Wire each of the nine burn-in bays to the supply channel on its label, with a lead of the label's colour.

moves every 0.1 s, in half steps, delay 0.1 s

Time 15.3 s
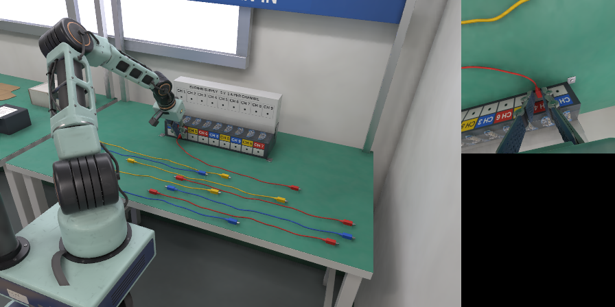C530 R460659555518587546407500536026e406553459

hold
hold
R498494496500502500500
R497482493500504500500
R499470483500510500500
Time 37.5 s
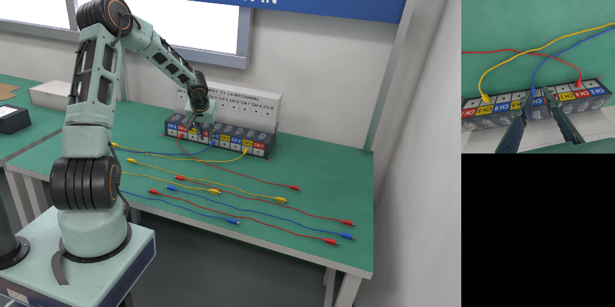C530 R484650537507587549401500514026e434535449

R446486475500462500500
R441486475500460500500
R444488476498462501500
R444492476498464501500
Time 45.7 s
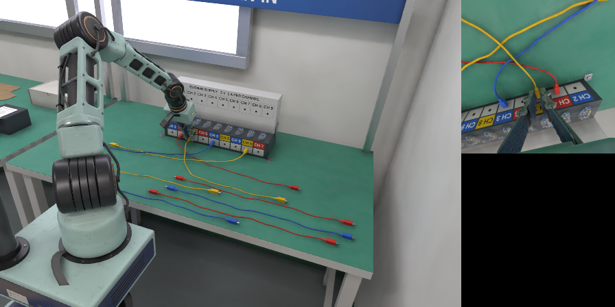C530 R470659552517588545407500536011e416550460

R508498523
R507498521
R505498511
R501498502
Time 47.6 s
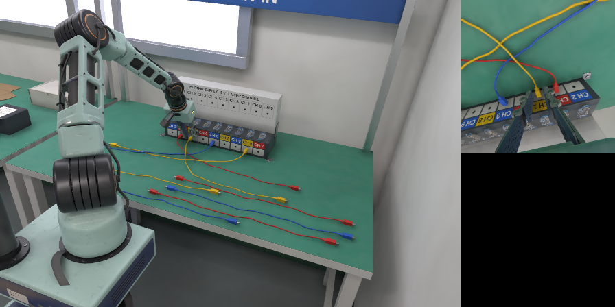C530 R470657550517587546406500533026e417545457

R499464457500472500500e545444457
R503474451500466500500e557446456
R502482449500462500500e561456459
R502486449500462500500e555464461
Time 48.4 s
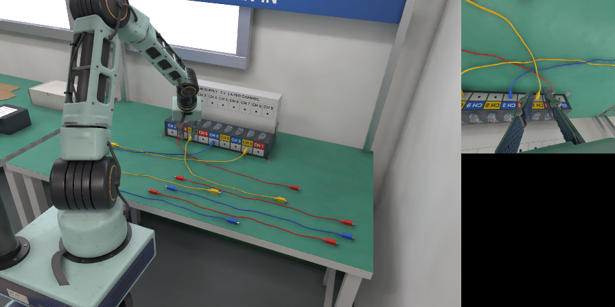C530 R470647529492586550402501483026e438528440

R504504448498462501500
R504506448500462500500
R503510446500462500500
R502510449500462500500
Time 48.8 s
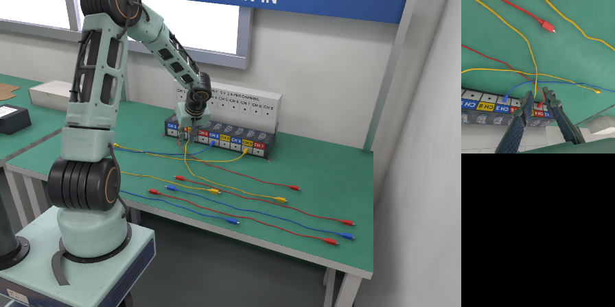C530 R470648518478586545410500456026e444527437

R502510449497462499500
R502510449497462499500
R502510449500462500500
R502510449500462500500
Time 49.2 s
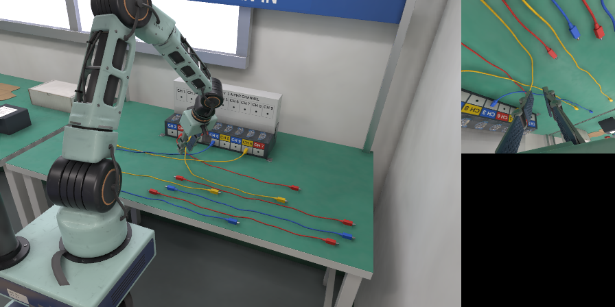C530 R471650507467587537427501432026e449528437

R502510449498462501500
R500510450498462501500e513508510
R501508452500464500500
R501508456500466500500
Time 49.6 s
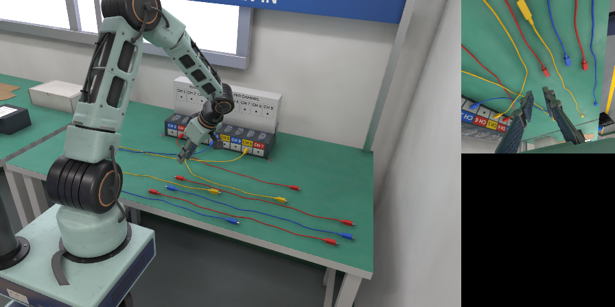C530 R471652495457586526449500414026e453529438

R502508464498474501500
R501506478497482499500
R500502489499490498500
R498500494
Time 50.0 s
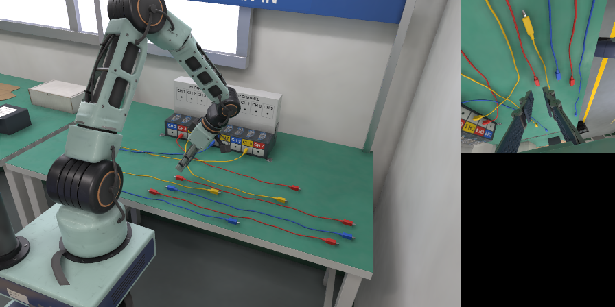C530 R471653489454587517465500406026e454530438

hold
R500500500
hold
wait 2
R498506501
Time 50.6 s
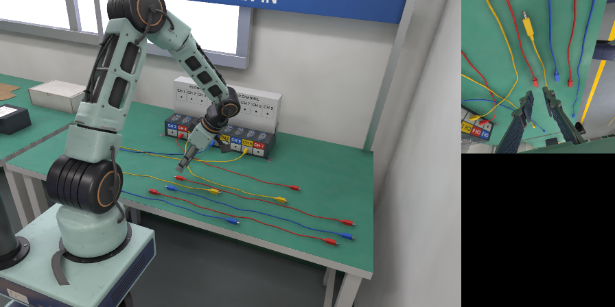C530 R471653488453587517466500406026e454530438

R497516503
R498528505
R496536506
R498534505
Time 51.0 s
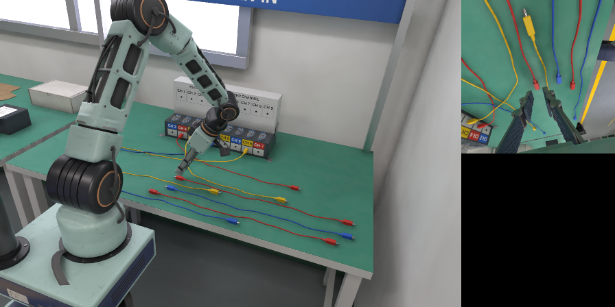C530 R470659489453587517466500406026e456532441

R499528503
R499524503
R498518501
hold
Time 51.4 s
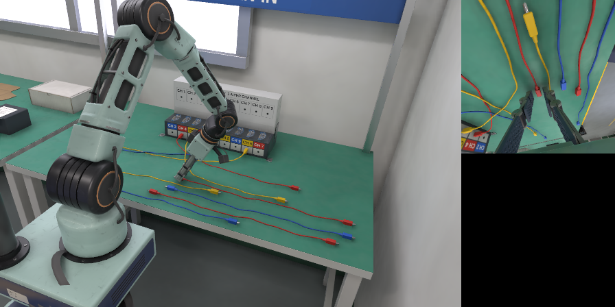C530 R470664490453587517466500406026e458535444

R502502499
hold
R500500500500500500474
hold
hold
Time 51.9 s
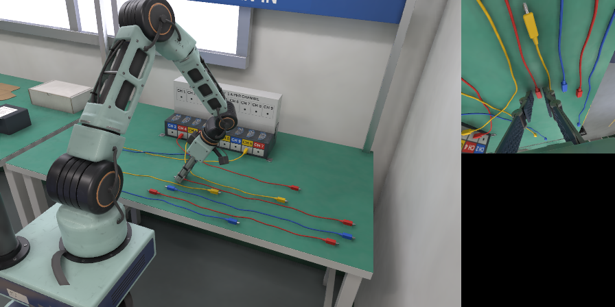C530 R470664490453587517465500406019e458535444

hold
hold
hold
hold
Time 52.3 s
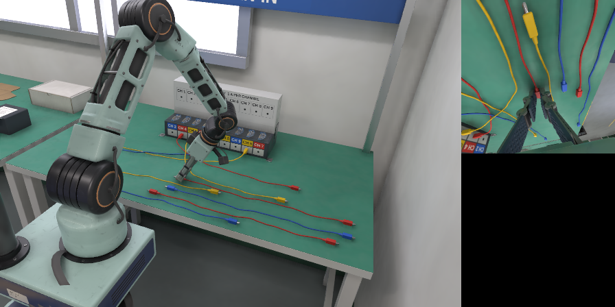C530 R470664490453587517465500406011e458535444

hold
R504488498501504502500
R507474497501510502500e489486485
R513456494500520500500
R518444497500526500500
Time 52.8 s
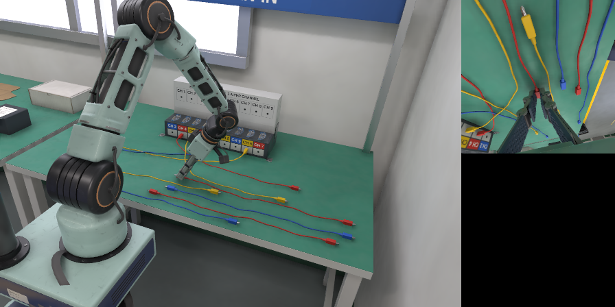C530 R471660489454586520460500408011e456532441

R535450505500532500500
R550466515498536501500
R557478521498538501500
R560480524500538500500
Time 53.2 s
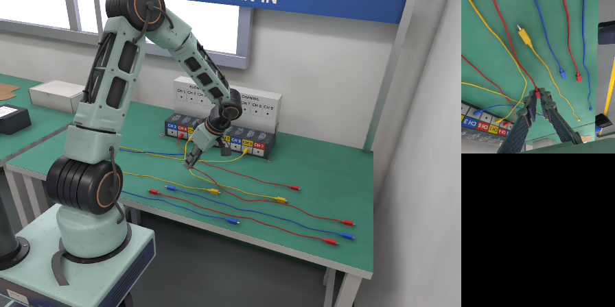C530 R481650492462587532436500423011e455528435

R559480525502538499500
R561482526502538499500
R559486525500538500500
R559492525500538500500
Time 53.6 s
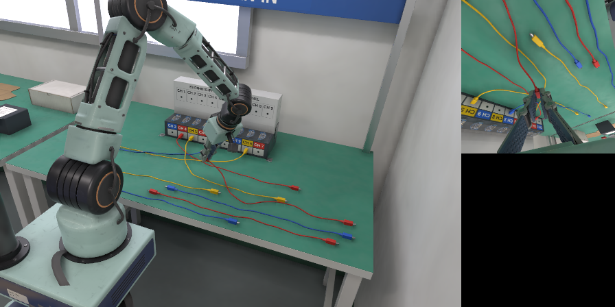C530 R493647496471587541419500442011e456528434

R559498525500538500500e499508513
R559504525500538500500e502510519
R558510527502538499500e503512518
R559514527502540499500
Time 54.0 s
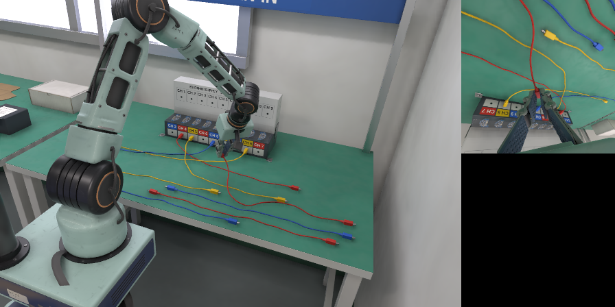C530 R505647502483587547406499467011e457530438

R557516526500538500500
R557514526499538498500
R558514527499538498500
R556514528502538499500
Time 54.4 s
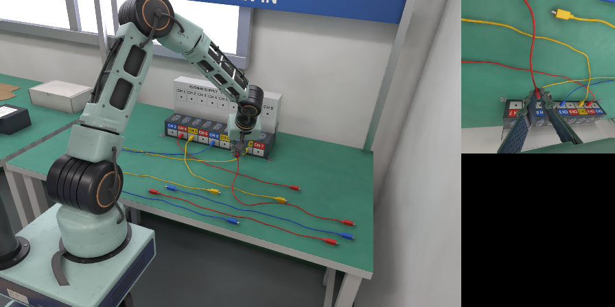C530 R518650508498587550400500496011e458535443

R552520530502536499500
R545522533500534500500
R532526539500530500500
R522530541499526498500
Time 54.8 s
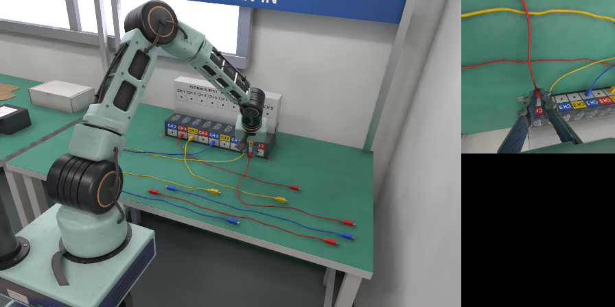C530 R529655514510587548403499522011e459541450

R514526533499520498500
R508518523500512500500e491522524
R503508512502506499500
hold
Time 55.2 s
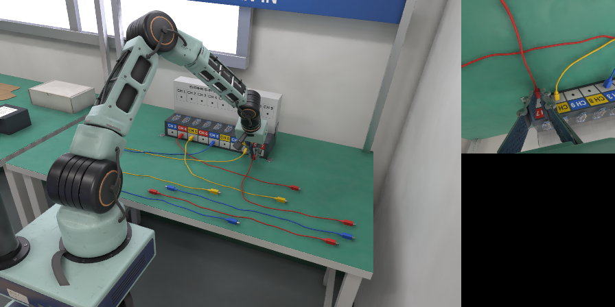C530 R532660521517587546406500534011e457546456

R500500500500500500500
hold
hold
hold
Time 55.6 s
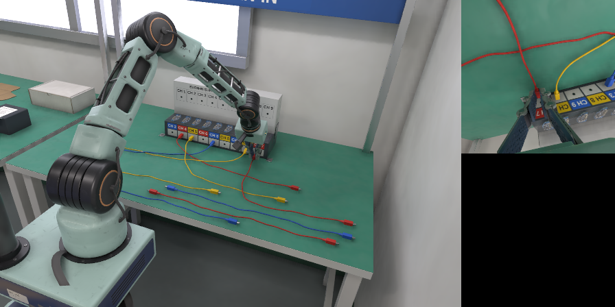C530 R532660521517587547406500535011e457546456

R504498509
R509498520
R510500524498500501500
R509500520
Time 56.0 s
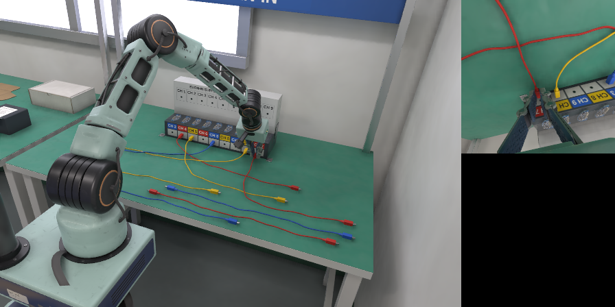C530 R533660524517587546406500535011e458548457

R507498521
R508500523
R509498526502500499500
R510498528
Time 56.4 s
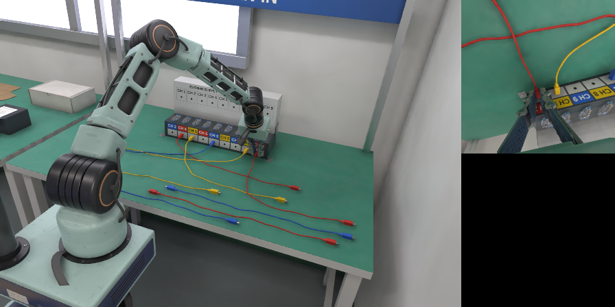C530 R535660528516588545406500535011e458551460

R508498525
R507498521
R503498512
R501498502
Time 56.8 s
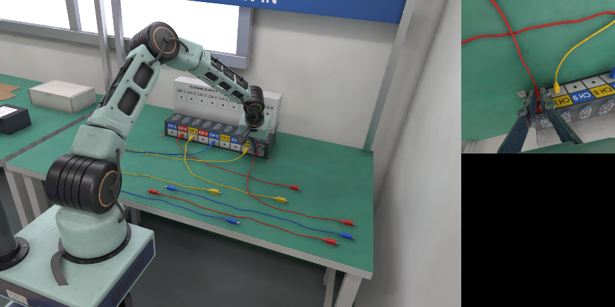C530 R535660528516588545406500535011e458552460

R499498498
R498498496
hold
hold
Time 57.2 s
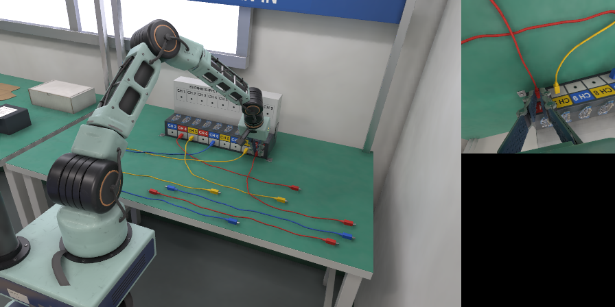C530 R535660528517587546406500535011e459550459

R499498498500500500515
hold
hold
R499500498
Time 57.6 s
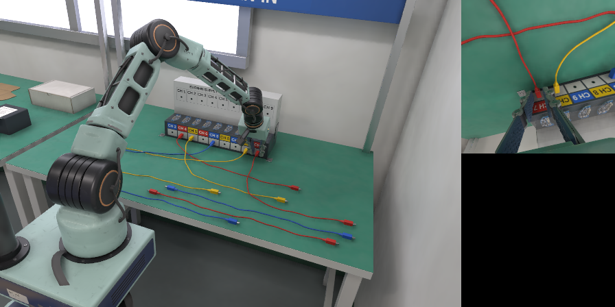C530 R535659528517587546406500535026e458550459

R498494496500502500500
R497484493500504500500
R491472484500510500500
R484462474500518500500e457468486
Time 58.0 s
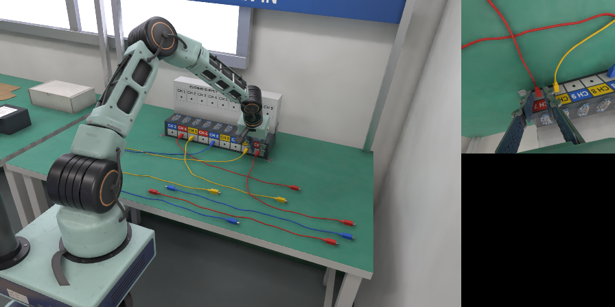C530 R534656526519587545408500539026e456547457

R475462463500526500500e443464483
R467474460500532500500e438466483
R464484457500534500500e435472485
R463488455500536500500
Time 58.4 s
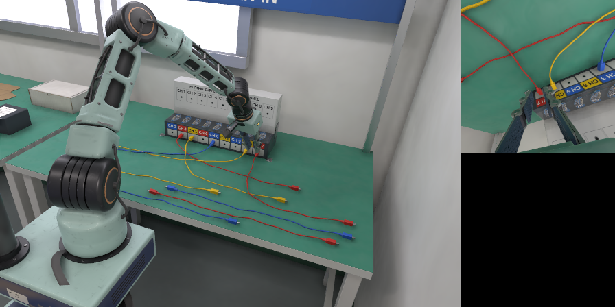C530 R527650517529587541419500558026e443540453

R463488455498536501500
R464490457498538501500
R464492457498538501500
R463498455498538501500
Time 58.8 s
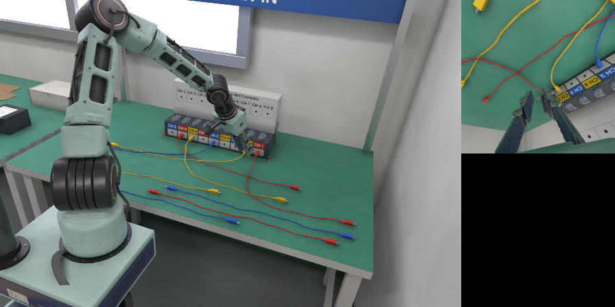C530 R519647507539587531438500578026e427538451

R466504456498536501500
R464508457498536501500e413536511
R467508458500536500500e414544513
R467510458499536498500e420548511
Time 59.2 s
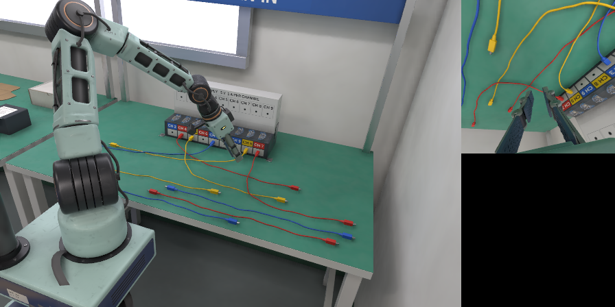C530 R511648498546587520461499592026e409544453

R467510458497536499500e423550509
R466510456498538501500e428556509
R467510458500536500500e435556506
R466510456500536500500
